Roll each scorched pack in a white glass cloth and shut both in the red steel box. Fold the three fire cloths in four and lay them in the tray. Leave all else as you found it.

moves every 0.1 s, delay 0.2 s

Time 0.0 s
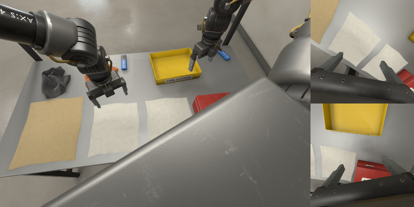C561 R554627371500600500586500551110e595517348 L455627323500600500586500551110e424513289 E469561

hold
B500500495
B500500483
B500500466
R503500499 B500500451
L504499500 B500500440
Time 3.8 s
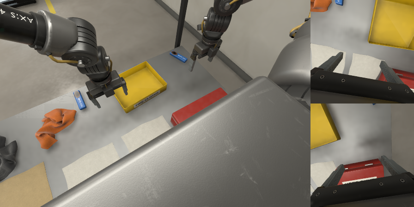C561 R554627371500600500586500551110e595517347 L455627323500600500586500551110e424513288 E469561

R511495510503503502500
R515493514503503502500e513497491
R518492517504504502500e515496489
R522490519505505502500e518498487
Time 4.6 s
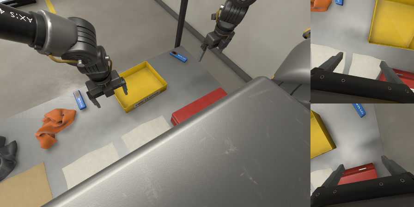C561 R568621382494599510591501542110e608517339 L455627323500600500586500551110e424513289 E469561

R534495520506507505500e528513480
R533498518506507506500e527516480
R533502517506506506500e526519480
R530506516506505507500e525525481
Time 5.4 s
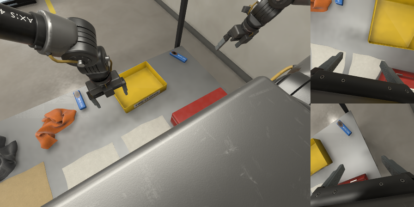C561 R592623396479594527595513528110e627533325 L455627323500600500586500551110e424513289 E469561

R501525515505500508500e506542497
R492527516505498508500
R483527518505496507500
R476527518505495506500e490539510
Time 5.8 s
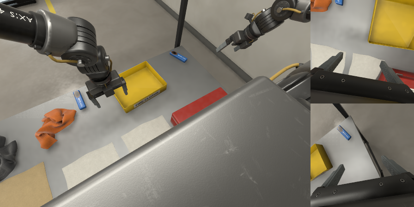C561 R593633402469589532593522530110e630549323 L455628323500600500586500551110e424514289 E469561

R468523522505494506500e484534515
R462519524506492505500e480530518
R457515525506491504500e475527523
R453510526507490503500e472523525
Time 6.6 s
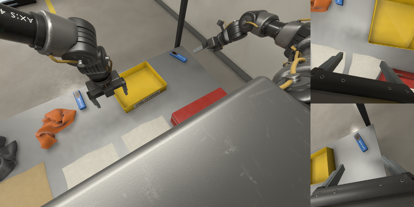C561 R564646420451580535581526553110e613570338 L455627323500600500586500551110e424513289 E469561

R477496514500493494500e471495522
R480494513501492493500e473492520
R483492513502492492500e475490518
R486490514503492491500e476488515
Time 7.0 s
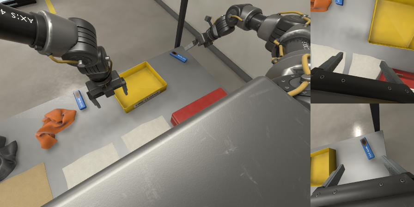C561 R555645426452582532577521560110e604570345 L455627323500600500586500551110e424513289 E469561

R489487514504493492500e479487515
R491486513503493492500e479486512
R493486511503494493500e483487511
R494486510503495494500
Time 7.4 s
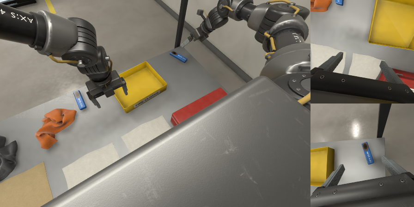C561 R549640432459586530571509570110e593564353 L455628323500600500586500551110e424514289 E469561

R496487509503496495500
R497489507502497495500
R498492505
R498494503501499498500
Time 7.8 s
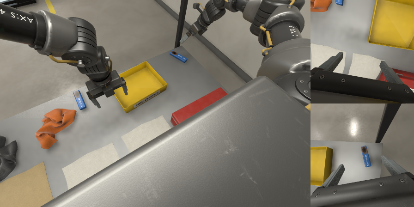C561 R548636435463588531567502574110e589561355 L455627323500600500586500551110e424513289 E469561

hold
hold
R501500500
hold
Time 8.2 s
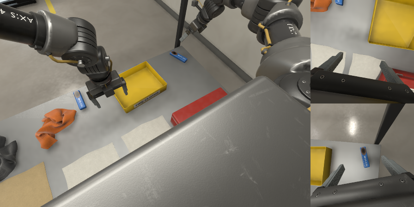C561 R547634436465588531566500575110e587559356 L455627323500600500586500551110e424513289 E469561

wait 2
L502501499500499499500
L507502499500498498500
L513505498500496497500
L519507498501493495500e494514504
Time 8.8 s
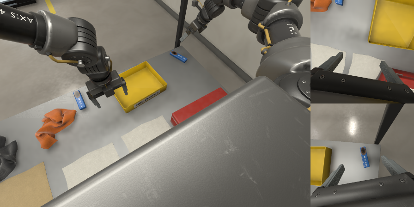C561 R547634437465588531566500575110e587559356 L456628323501600500585500552110e424514289 E469561

L526508497501491493500e490520505
L531509497500488490500e488523505
L536509496500486489500e488526505
L541508496499483487500e487531505
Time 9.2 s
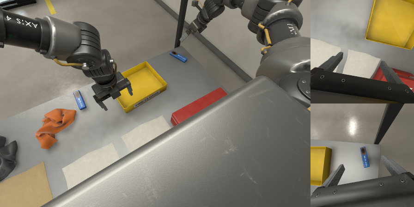C561 R547634437465588531566500575110e587559356 L464630322508600501580493560110e421521291 E469561

L544505496498480486500e484536504
L547503497497477484500e483541503
L547499499496474482500e483545501
L546496501494471481500e484548500
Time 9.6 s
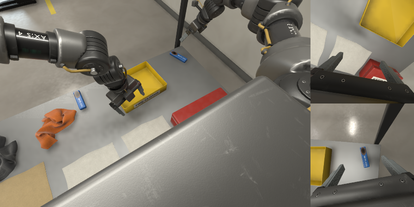C561 R547634437465588531566500575110e587559356 L480633320525597503560482578110e416534292 E469561

L543491504492467480500e485552497
L539486509490463478500e484556493
L534481517488458476500e487559490
L525475526486452474500e487559486
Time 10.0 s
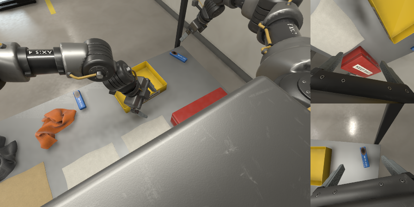C561 R547634437465588531566500575110e587559356 L496631321544589509524479595110e412549292 E469561

L514470535484449473500e492555485
L502465543482447471500e494550484
L490463548482446469500e497543484
L478463550481446468500e498538484
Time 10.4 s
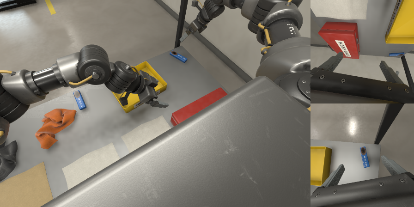C561 R547634437465588531566500575110e587559356 L507621332562572530452505588110e407575286 E469561

L467463549481446466500e500533485
L456466548481446464500e501531485
L445471545481445462500e502529485
L436478540482446461500e502528485
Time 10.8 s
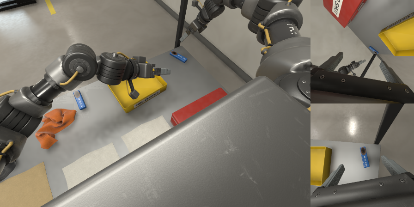C561 R547634437465588531566500575110e587559356 L500608349559559555420546538110e406586282 E469561

L428484533483447460500e503527484
L422492526484448459500e503526484
L419499519485448459500e505525484
L417506512487448460500e506523485
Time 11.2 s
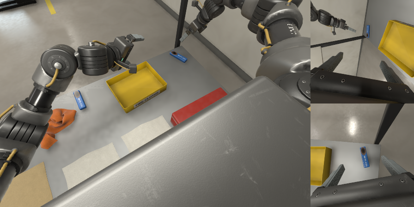C561 R547634437465588531566500575110e587559356 L472599367534550580462585463110e407599274 E469561

L418512504488449461500e507521486
L419518497489450462500e508519488
L424523490490451464500e509517489
L430527485491453467500e509514491
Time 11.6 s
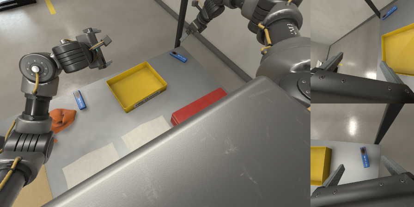C561 R547634437465588531566500575110e587559356 L443601371508554584533578447110e409606270 E469561

L437530480491455469500e510512492
L445531476492458472500e510511493
L454532474492461475500e510509495
L462532473492464478500e509508496
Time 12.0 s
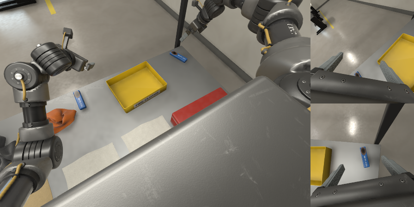C561 R547634437465588531566500575110e587559356 L412613364483569571591538485110e414614265 E469561

L471530474493468481500e509506497
L478527476493473484500e508505497
L483523478494478487500e507504497
L488519482495482490500e505503497
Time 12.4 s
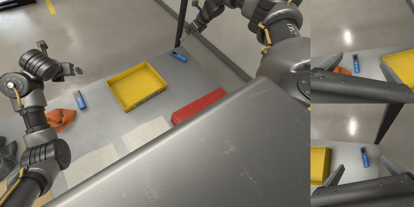C561 R547634437465588531566500575110e587559356 L397626354476582553596510528110e418617263 E469561

L492514486496487493500e504503498
L495508491497491496500e502502499
L497504495e501501500
hold
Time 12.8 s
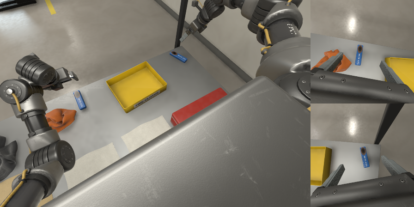C561 R547634437465588531566500575110e587559356 L392633347477588542588500548110e420618262 E469561

L500500500
hold
hold
L500500500
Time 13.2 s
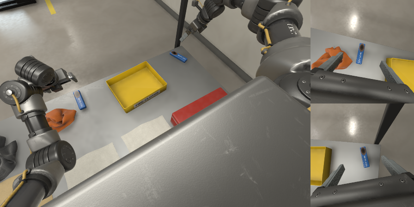C561 R547634437465588531566500575110e587559356 L392634346476588540586500551110e419618262 E469561

R500504500e499502501 L500504500e500504500
R500511500e499509501 L500511500e501511500
R499519500e499518500 L500519500e501519500
R499526500e499524500 L499526500e499524498
R500530500e499527500 L500529500e497526497
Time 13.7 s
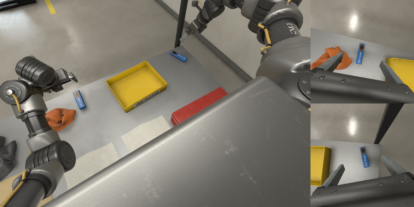C561 R547634437465588531566500575110e587560357 L392634347476588540586500550110e419619262 E469561

R500528500e499526500 L500528500e498525497
R500524500e499524500 L500524500e500524499
R500522499e500523500 L500523499e500523500
R500522499e500523500 L500522499e501523500
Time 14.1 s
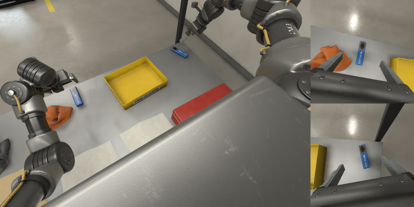C561 R547636437465588531566500575110e586559356 L392636346476588540586500550110e418619261 E469561

R500522500e500523500 L500523500e501523500
R500522500e500523500 L500523500e501523501
R500523500e500523500 L500523500e501523501
R500520500e500521500 L500519500e502522502
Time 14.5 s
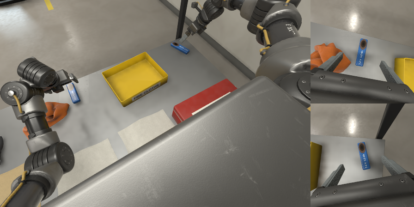C561 R547636437465588531566500575110e586561357 L392636346476588540586500550110e418620261 E469561

R500514500e501517500 L500514500e504519503
hold
hold
hold
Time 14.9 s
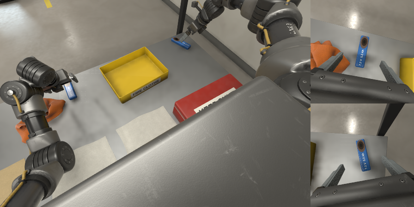C561 R547634437465588531566500575110e587559356 L392634346476588540586500550110e420618262 E469561

hold
hold
R500501500500500500495 L499501500500500500495
R499504501 L499504501
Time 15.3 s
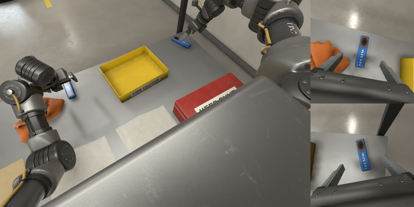C561 R547634437465588531566500575110e587558357 L392634347476588540586500550110e419618262 E469561

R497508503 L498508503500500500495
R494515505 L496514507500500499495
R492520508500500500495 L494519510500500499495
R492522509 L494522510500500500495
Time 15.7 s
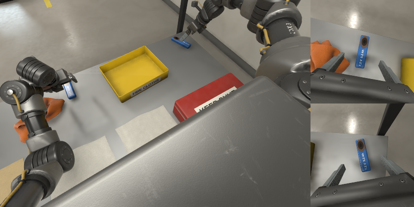C561 R547635437465588531566500575105e585559357 L392635347476588540586501550103e418618262 E469561

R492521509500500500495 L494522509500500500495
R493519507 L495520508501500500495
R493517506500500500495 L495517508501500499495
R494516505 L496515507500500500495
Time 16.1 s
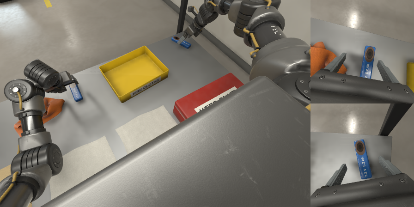C561 R544644440465588531566500575095e576564359 L390644351476589540586500551093e410616260 E469561

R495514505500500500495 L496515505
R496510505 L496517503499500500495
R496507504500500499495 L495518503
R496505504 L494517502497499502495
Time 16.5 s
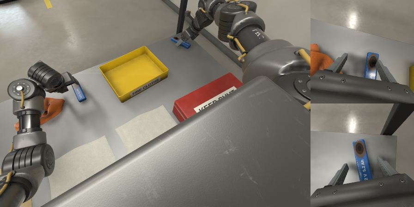C561 R541650443464588531566501575085e560570362 L388647355478588542587498550081e405615261 E469561

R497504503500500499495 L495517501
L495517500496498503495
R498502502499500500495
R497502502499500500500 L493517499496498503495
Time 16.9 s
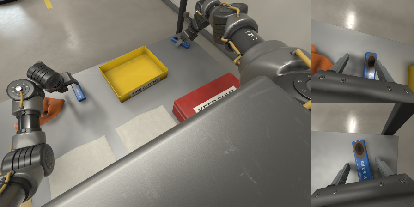C561 R540651444465588531566500575075e559570362 L388647356479588544587496549076e405615261 E469561

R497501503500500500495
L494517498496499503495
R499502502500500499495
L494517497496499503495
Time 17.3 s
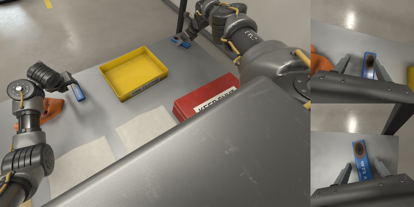C561 R540651444464588531566500575065e560570362 L388647356480587544587495550065e405615261 E469561

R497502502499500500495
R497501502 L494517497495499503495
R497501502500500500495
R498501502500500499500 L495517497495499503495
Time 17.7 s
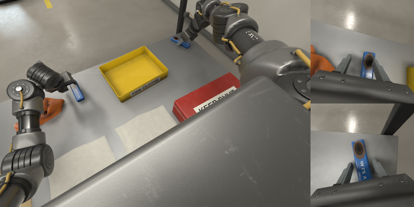C561 R540651444464588531566500575055e558570361 L388647356480587545587495550058e404615260 E469561

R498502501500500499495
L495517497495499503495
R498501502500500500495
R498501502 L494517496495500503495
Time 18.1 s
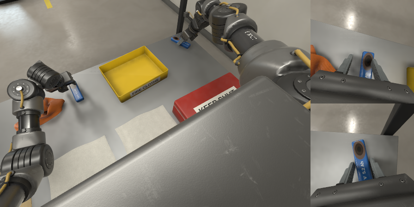C561 R540651444465588531566500575045e559570361 L388647356479587544586495550051e405614260 E469561

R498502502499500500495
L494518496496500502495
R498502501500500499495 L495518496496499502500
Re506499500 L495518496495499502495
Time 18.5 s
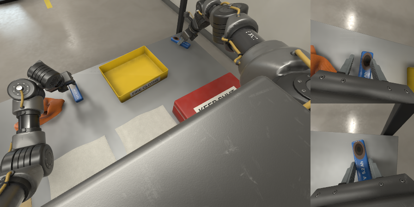C561 R540651444464588531566500575038e558570361 L388647356479587544587496550045e404614260 E469561

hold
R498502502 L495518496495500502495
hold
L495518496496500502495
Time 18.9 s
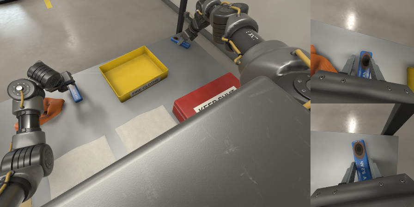C561 R540651443464588531566500575038e559570361 L388647356479587544586496550038e404614261 E469561

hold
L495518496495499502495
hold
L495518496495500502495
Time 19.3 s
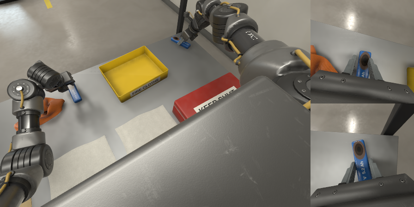C561 R540651444464588531566500575038e559570361 L388647356478587545586496550032e404614260 E469561

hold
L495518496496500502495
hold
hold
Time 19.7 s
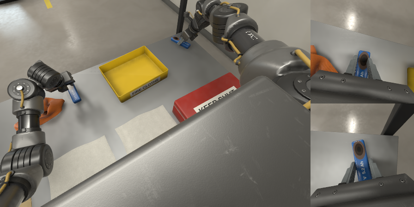C561 R540651444464588531566500575038e559570361 L388647356478587544586497550027e404614260 E469561

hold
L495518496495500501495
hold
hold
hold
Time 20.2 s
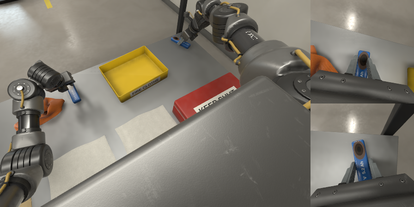C561 R540651444464588531566500575038e559570361 L388647356478587544586497550027e404614260 E469561

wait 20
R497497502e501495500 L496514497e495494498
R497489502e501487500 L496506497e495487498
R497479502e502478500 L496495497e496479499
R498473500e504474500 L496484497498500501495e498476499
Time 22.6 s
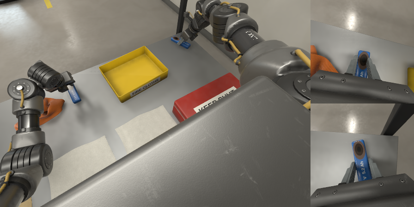C561 R540651443465588531566500575038e560570361 L388648355478588542586498550024e404614260 E469561

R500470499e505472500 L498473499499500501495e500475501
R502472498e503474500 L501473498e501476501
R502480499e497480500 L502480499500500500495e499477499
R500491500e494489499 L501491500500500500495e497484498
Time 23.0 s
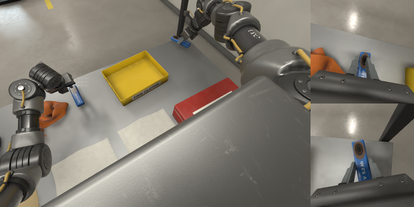C561 R541649443465588531566500575038e562568361 L387649354477588541586500550017e405614260 E469561

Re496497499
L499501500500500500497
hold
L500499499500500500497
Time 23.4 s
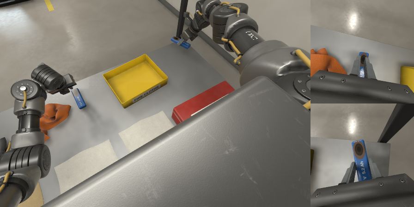C561 R541651443465588531566500575038e561570360 L388651354477588540586500550008e404614259 E469561

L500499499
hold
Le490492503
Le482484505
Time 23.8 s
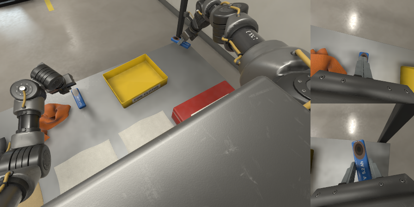C561 R541651443465588531566500575038e560570361 L388651354477588540586500550000e404614259 E469561

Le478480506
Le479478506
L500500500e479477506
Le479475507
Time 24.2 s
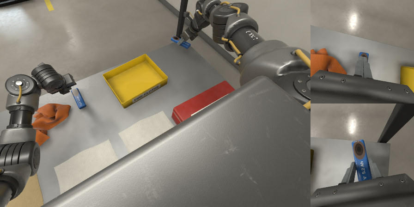C561 R541651443465588531566500575038e560570360 L388651354476588541586500551000e399609261 E469561

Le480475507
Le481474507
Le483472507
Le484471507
